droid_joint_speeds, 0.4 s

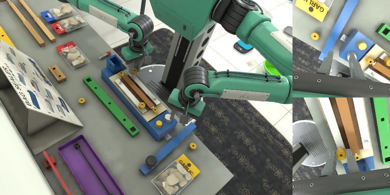R joints 87 11 -87 109 88 -94 -157, 439 66 116, 0 0 -100, 97 -26 0, 23. L joints 106 67 -106 118 95 -86 -113, 493 340 127, -1 -1 -100, 28 -96 1, 37. Torso joints 535. Base. Camera 966 497 854, -50 -33 -80, -68 72 13

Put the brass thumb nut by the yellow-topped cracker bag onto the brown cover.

[0.00, 0.00, 0.00, 0.00, 0.00, 0.00, 0.00, 1.00, -0.08, 0.38, -0.08, -0.05, -0.15, 0.03, 1.18, 0.67, 0.000, 0.000, 0.000, 0.000]
